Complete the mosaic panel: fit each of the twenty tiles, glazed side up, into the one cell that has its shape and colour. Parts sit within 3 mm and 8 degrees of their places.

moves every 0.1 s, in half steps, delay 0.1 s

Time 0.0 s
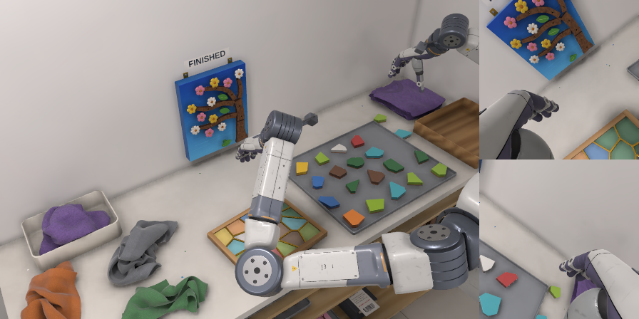C539 R626683559500600500447500585096t515488623i521606624m504606625r487607622l472604602e710676525 L510699480500600500553500415096t515512623i521394624m504394625r488393622l472396602e506694391

hold
R500496500 L500496500
R500486500e500486500 L500486500e500486500
R500470500e500470500 L500470500e500468500
R500454500e500456500 L500454500e500456500
R501444498e497450500 L501444498e500450503
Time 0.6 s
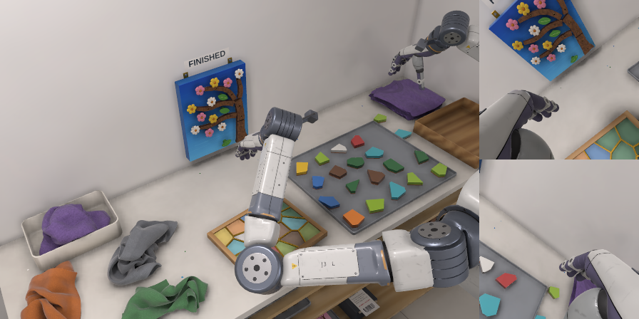C539 R626679559500600500447500585096t515488623i521606624m504606625r487607622l472604602e710671525 L510695480500600500553500415096t515512623i521394624m504394625r488393622l472396602e506689391

R500442500e497448500 L500442500e499448504
R500452500e500454500 L500452500e499454502
R500464500e500462500 L500464500e500462500
R500464500e500462500 L500464500e500462500
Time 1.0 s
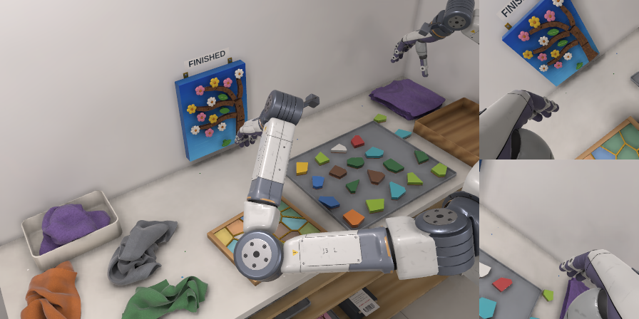C539 R626668559500600500447500585096t515488623i521606624m504606625r487607622l472604602e710661525 L510684480500600500553500415096t515512623i521394624m504394625r488393622l472396602e506680392

R500462500e500462500 L500462500e500462500
R500464500e500464500 L500464500e500464500
R500464500e500464500 L500464500e500464500
R500466500e500464500 L500466500e500464500
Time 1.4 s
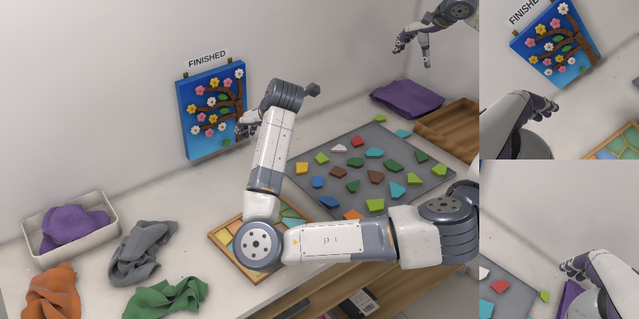C539 R626661559500600500447500585096t515488623i521606624m504606625r487607622l472604602e709654525 L510676480500600500553500415096t515512623i521394624m504394625r488393622l472396602e506672392

R500468500e500466500 L500468500e501466498
R500466500e503462500 L500464500e501462498
R500468500e504460498 L500466500e501460496
R500478500e504472498 L500478500e501472498
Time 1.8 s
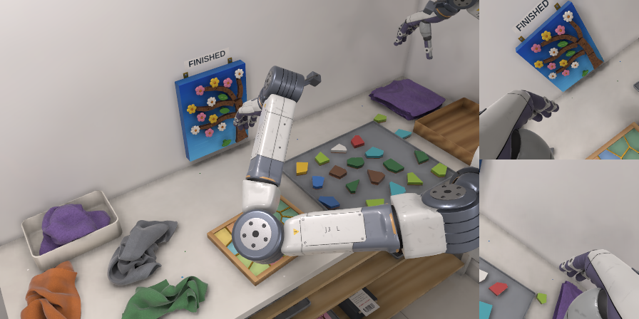C539 R626654559500600500447500585096t515488623i521606624m504606625r487607622l472604602e710646525 L510669480500600500553500415096t515512623i521394624m504394625r488393622l472396602e506664391

Le499488494
hold
hold
hold
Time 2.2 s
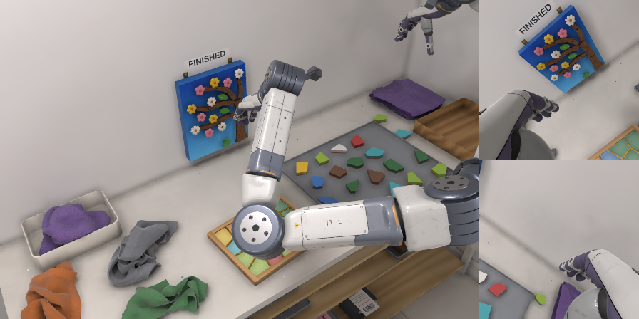C539 R626652559500600500447500585096t515488623i521606624m504606625r487607622l472604602e710645525 L510668480500600500553500415096t515512623i521394624m504394625r488393622l472396602e506663391

hold
hold
B500500508
B500500524
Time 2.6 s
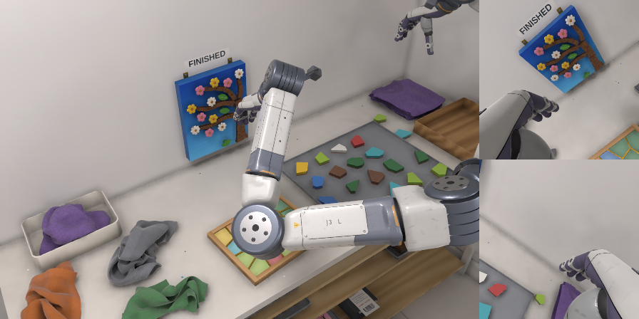C539 R626652559500600500447500585096t515488623i521606624m504606625r487607622l472604602e709645525 L510668480500600500553500415096t515512623i521394624m504394625r488393622l472396602e506663390

B500500541
B500500555
B500500563
B500500566
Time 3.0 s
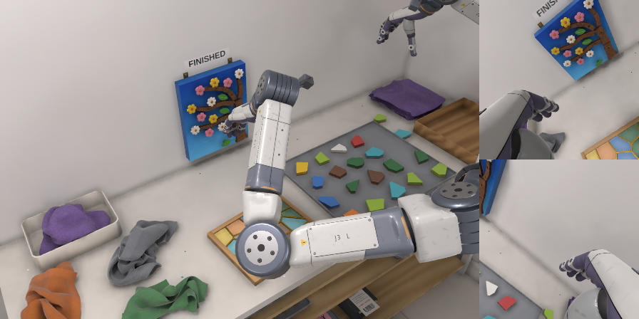C539 R605652555500600500436500577096t515488623i521606624m504606625r487607622l472604602e689645533 L501668462500600500564500423096t515512623i521394624m504394625r488393622l472396602e509663369

B500500564
B500500556
B500500543
B500500527
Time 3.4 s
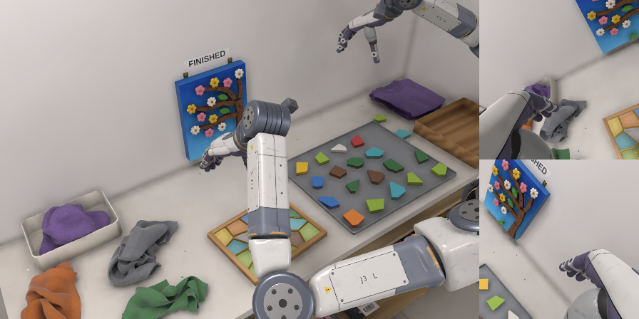C539 R577652545500600500423500564096t515488623i521606624m504606625r487607622l472604602e666645539 L492668434500600500577500436096t515512623i521394624m504394625r488393622l472396602e516663346

hold
hold
hold
hold
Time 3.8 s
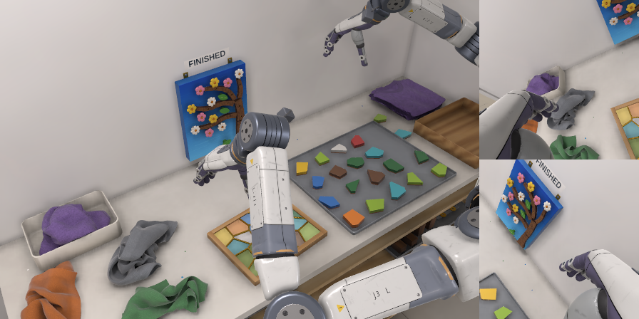C539 R573652543500600500421500562096t515488623i521606624m504606625r487607622l472604602e664645539 L491668430500600500579500438096t515512623i521394624m504394625r488393622l472396602e517663344

hold
hold
Rm500497500
Ri498500500m500480498r500487501l500497502
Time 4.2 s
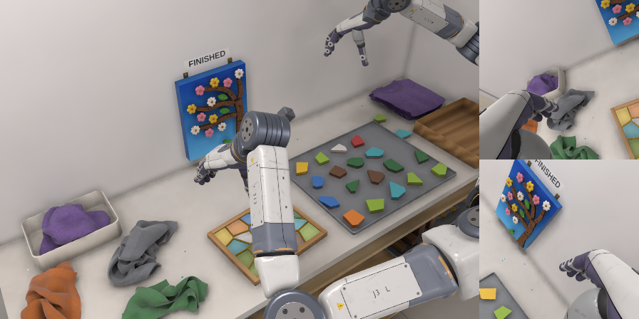C539 R573652543500600500421500562096t515488623i521606624m504606625r487607622l472604602e664645539 L491668430500600500579500438096t515512623i521394624m504394625r488393622l472396602e517663344

Ri496500500m500453483r500460494l502476507
Ri495500500m502444459r502439468l506444494
Rm503461454r503449451l507439465
Ri498500500m502485467r502476453l504462454
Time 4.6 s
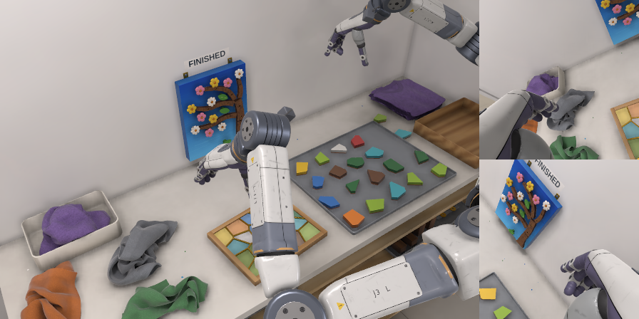C539 R573652543500600500421500562075t515488623i517605624m505551597r488552604l476561605e664645539 L491668430500600500579500438096t515512623i521394624m504394625r488393622l472396602e517663344

Rr501495474l501490464
Rl500500488
Rl501500498
Rl501500498 E488502
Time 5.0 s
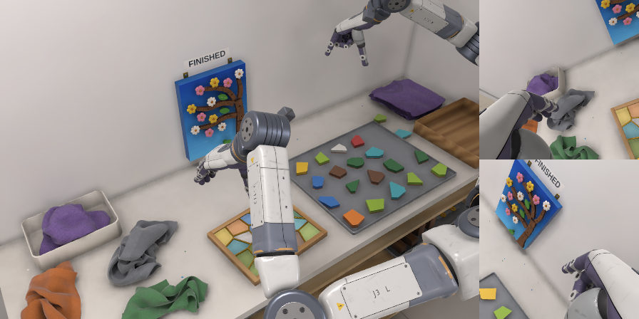C539 R573652543500600500421500562072t515488623i516605624m506544575r490540567l478538562e664645539 L491668430500600500579500438096t515512623i521394624m504394625r488393622l472396602e517663344

Rl501500498 E464507
E437512
Rl500501499 E423514
E432513
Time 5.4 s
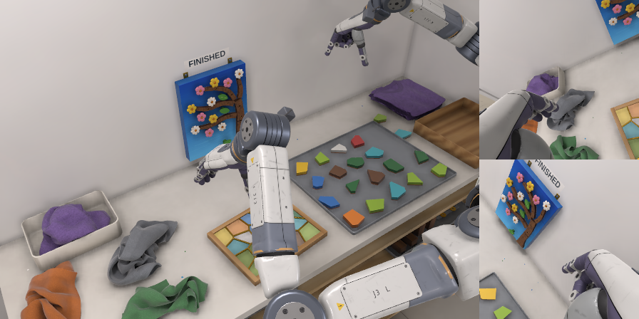C539 R573652543500600500421500562072t515488623i516605624m506544575r490540567l479538561e664645539 L491668430500600500579500438096t515512623i521394624m504394625r488393622l472396602e517663344

hold
hold
hold
hold
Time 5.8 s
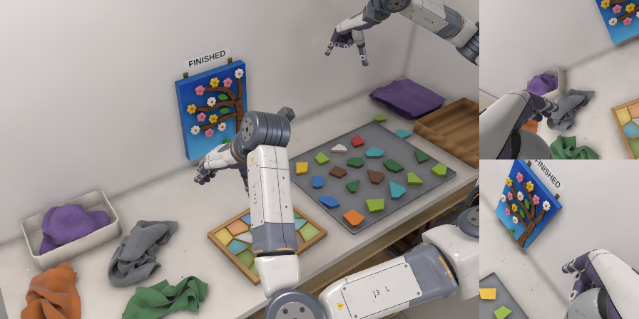C539 R573652543500600500421500562072t515488623i516605624m506544575r490540567l479539560e664645539 L491668430500600500579500438096t515512623i521394624m504394625r488393622l472396602e517663344

hold
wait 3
R498502499497500500500
R496504492493500502500
R491506485488500506500
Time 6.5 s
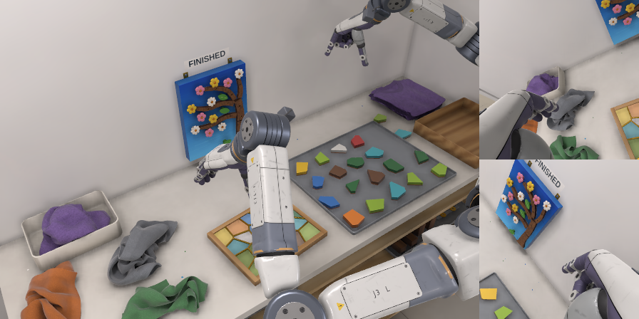C539 R573652543499600498421501562072t515488623i516605624m506544575r490540567l479539560e664645539 L491668430500600500579500438096t515512623i521394624m504394625r488393622l472396602e517663344

R487508477481502508500e504502501
R484510472474502510500e507502501
R481508465467504513500e507502501
R479508458459506514500e503512500
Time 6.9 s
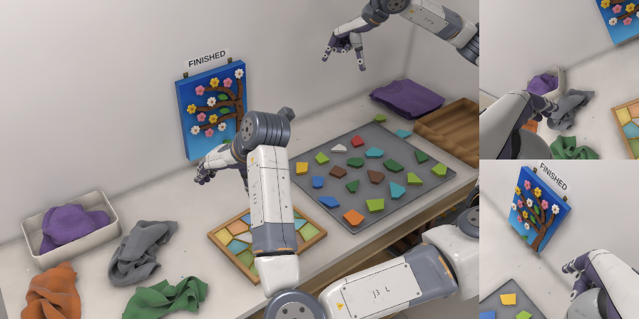C539 R569654536492598482422506562072t515488623i516605624m506544575r490540567l479539560e664646539 L491668430500600500579500438096t515512623i521394624m504394625r488393622l472396602e517663344

R475504450452506516500e503512500
R472496445445508518500e510510500
R473488443438512518500e510506500
R473476443431514517500e510508500
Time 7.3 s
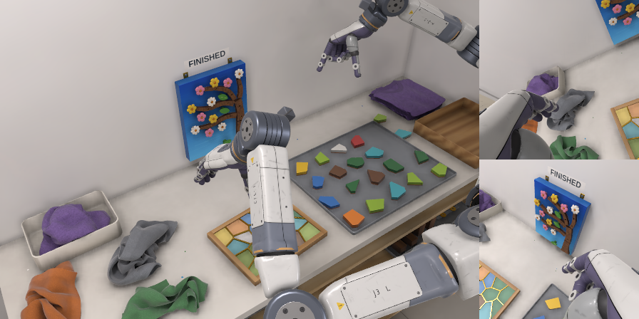C539 R563653524480583448424520562072t515488623i515606624m506544575r490540567l479539560e666648539 L491668430500600500579500438096t515512623i521394624m504394625r488393622l472396602e517663344

R473464443422516518500e513512500
R474454449414520516500e508514499
R475442458407522511500e508514499
R477432472400524508500e511514499
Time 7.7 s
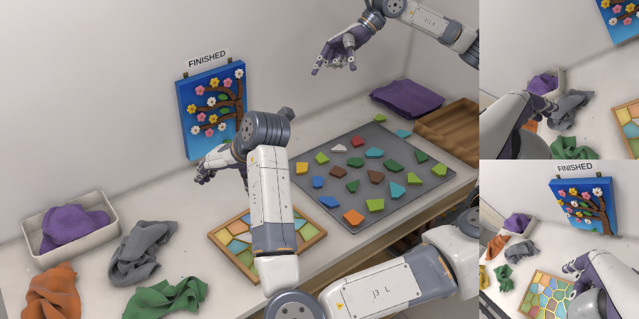C539 R557642513463539416429546552072t515488623i515606624m506544575r490540567l479539560e668650539 L491667430500600500579500438096t515512623i521394624m504394625r488393622l472396602e517662344

R479424488392524505500e511514499
R480416510386526503500e514516498
R483416532382526499500e517516498
R486420557375526494500e517514498
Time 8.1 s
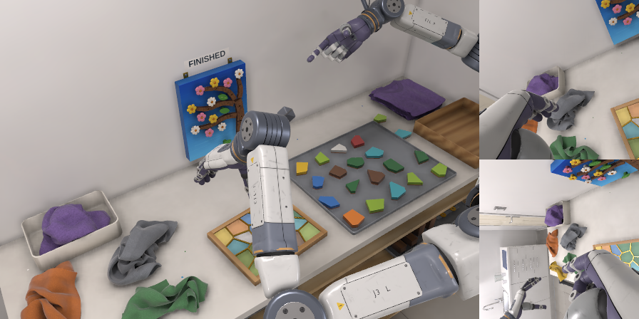C539 R552623514447470420434574516072t515488623i515605624m506544575r490540567l479539560e670653539 L491668430500600500579500438096t515512623i521394624m504394625r488393622l472396602e517663344

R488430580372522492500e517512498
R491446599366520489500e517512498
R493466619363520487500e518516496
R498490630363518487500e515516497
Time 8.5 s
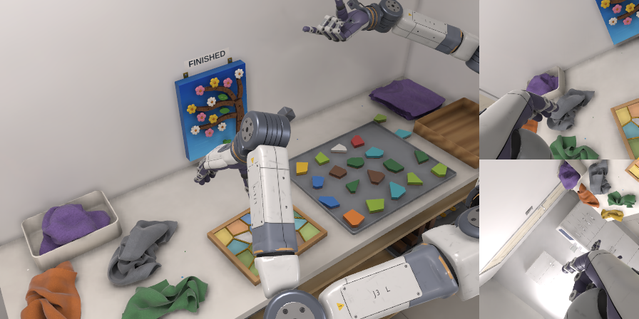C539 R550610535435427481438566457072t515488623i515606624m506544575r490540567l479539560e673655538 L491667430500600500579500438096t515512623i521394624m504394625r488393622l472396602e517663344

R503514636362516489500e518514496
R506540639359514489500e515514497
R511562633361514490500e515512497
R514584622361514493500e515510497
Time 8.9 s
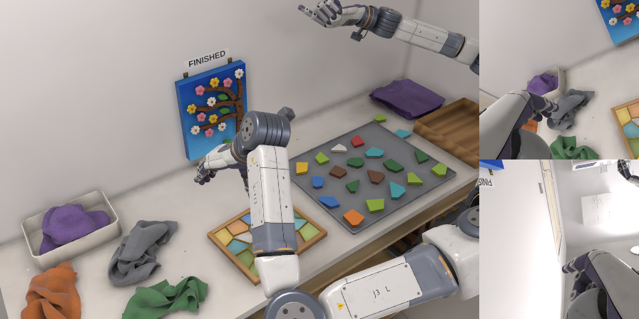C539 R551617566431451554435509425072t515488623i515606624m506544575r490540567l479539560e677658537 L491668430500600500579500438096t515512623i521394624m504394625r488393622l472396602e517663344

R519602606364516495500
R524614587367516495500
R527620569370516498500
R530616549376518500500
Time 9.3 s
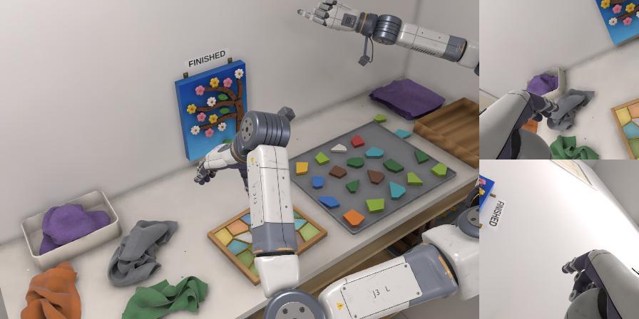C539 R555642585438519576427450453072t515488623i515606624m506544575r490540567l479539560e680659537 L491667430500600500579500438096t515512623i521394624m504394625r488393622l472396602e517663344

R533618533382520499500
R544622524394522493500
R570636527410526483500
R605650534428528472500e550500488
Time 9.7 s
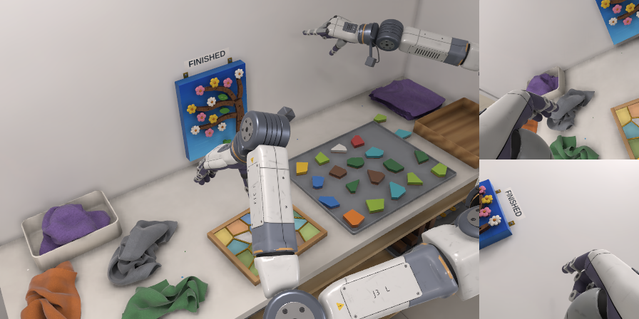C539 R565669591451571550422439510072t515488623i515606624m506544575r490540567l479539560e684660536 L491668430500600500579500438096t515512623i521394624m504394625r488393622l472396602e517663344

R632656532441526464500e561500484
R644644524451522462500e562494482
R638620511459518465500
R627600500463516469500
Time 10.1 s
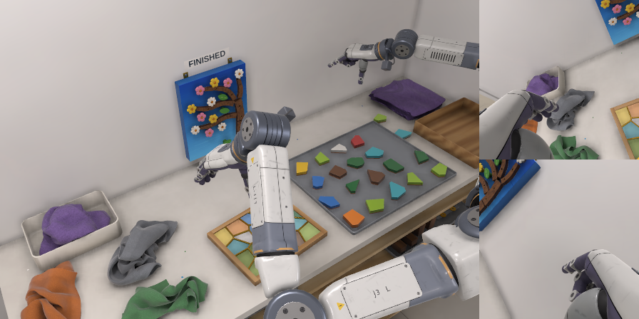C539 R594699595477594525414468541072t515488623i515606624m506544575r490540567l479539560e697659532 L491667430500600500579500438096t515512623i521394624m504394625r488393622l472396602e517663344

R612580493468514473500
R594562490473510476500
R580546489476508482500
R563534488481506485500
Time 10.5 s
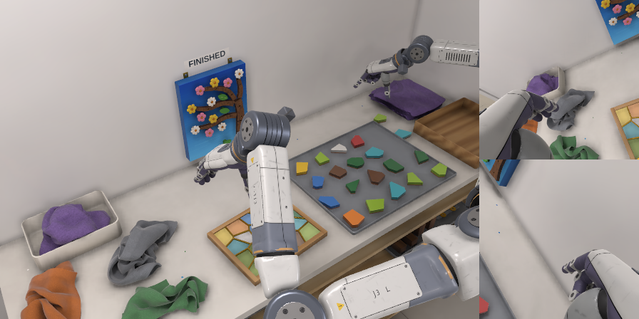C539 R615713592495600507415492552072t515488623i515606624m506544575r490540567l479539560e704656529 L491667430500600500579500438096t515512623i521394624m504394625r488393622l472396602e517663344

R545522492486504489500
R528512494492502494500
R512506497497502498500
hold
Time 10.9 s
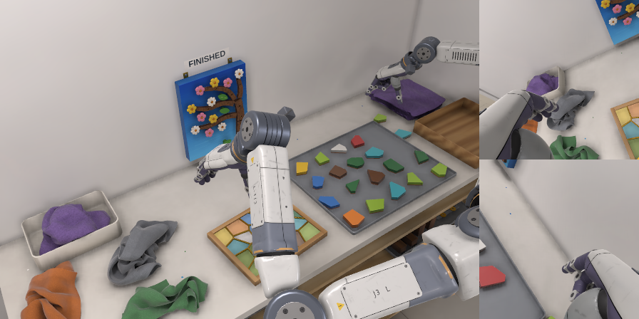C539 R622716590500600500416500554072t515488623i515606624m506544575r490540567l479539560e706654529 L491668430500600500579500438096t515512623i521394624m504394625r488393622l472396602e517663344

hold
R503508510500498500500t500502501i500498501
R507518521500496500500t500512501i500489501
R515536539500494500500i500488501
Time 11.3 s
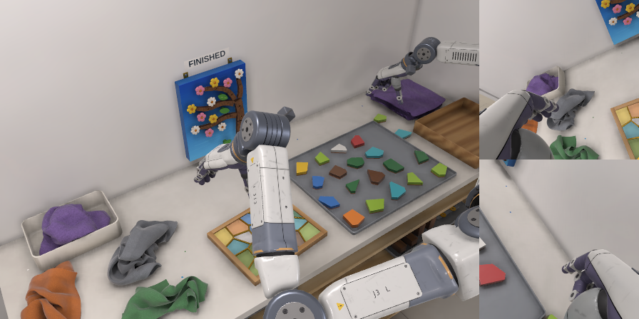C539 R622718592500600500415500553067t515490624i515601625m506544575r490540567l479539560e705655529 L491668430500600500579500438096t515512623i521394624m504394625r488393622l472396602e517663344

R523552556500494500500t500513501i500487501
R527570569500494500500i500488500
R529580573500494500500t500506499i500487500
R525582565500494500500t500509500
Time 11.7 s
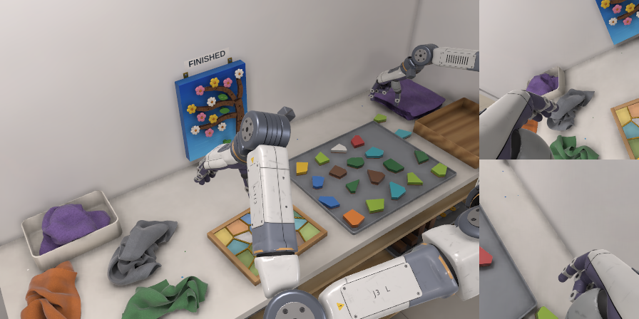C539 R627731605500600499413500549045t515504625i516584626m506544575r490540567l479539560e696664531 L491667430500600500579500438096t515512623i521394624m504394625r488393622l472396602e517663344

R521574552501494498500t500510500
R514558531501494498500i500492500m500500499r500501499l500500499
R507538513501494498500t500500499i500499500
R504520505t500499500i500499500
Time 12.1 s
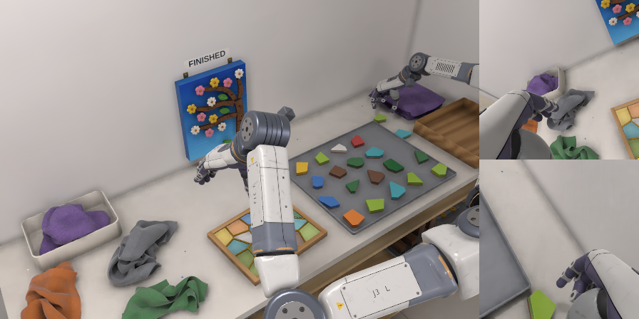C539 R630743612500600499411500546032t515513625i516576625m506544574r490540566l478539559e684673532 L491668430500600500579500438096t515512623i521394624m504394625r488393622l472396602e517663344

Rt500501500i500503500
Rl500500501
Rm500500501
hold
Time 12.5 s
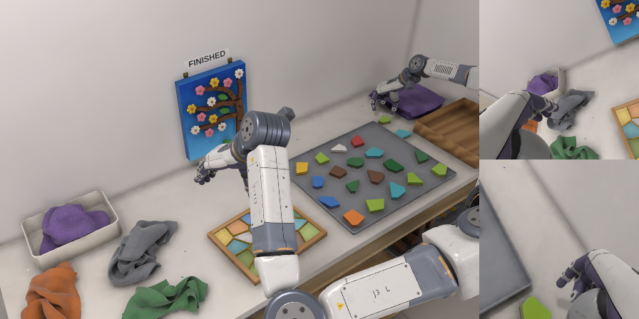C539 R630744612500600500411500545033t515513625i516579625m506544574r490540566l478539560e683674532 L491668430500600500579500438096t515512623i521394624m504394625r488393622l472396602e517663344

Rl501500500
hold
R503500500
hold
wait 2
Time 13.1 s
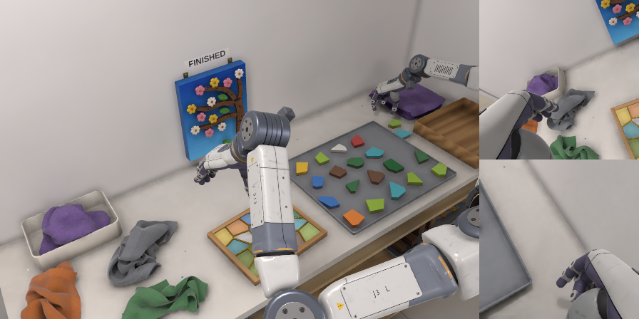C539 R631744612500600500411500545033t515514625i516579625m506544575r490541566l479539560e684673532 L491668430500600500579500438096t515512623i521394624m504394625r488393622l472396602e517663344

R508500493500498500500
R521500483502496501500
R543500468502494501500
R556500457500492500500
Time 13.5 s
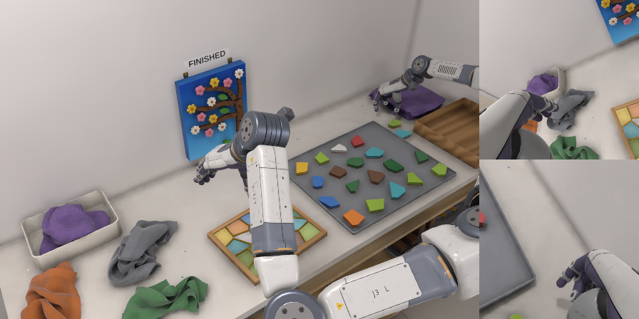C539 R635744609500600500410500543033t515514625i516579625m506544575r490541566l479539560e691672531 L491668430500600500579500438096t515512623i521394624m504394625r488393622l472396602e517663344

R549500460500494500500
R531504473499494502500
R513504487
hold
